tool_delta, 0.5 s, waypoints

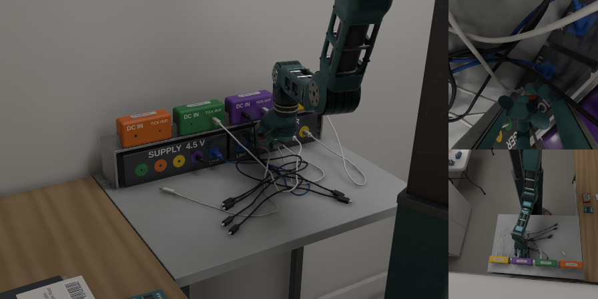R 110 697 1517, -33 77 54, -40 -63 66, 20, tips 0 30 107, 11 7 153, -11 6 152. Base. Camera 1563, 0 43 90, 100 0 0

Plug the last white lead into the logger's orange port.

R499501500499500500485t500500499i485490491m515492491 B500500500
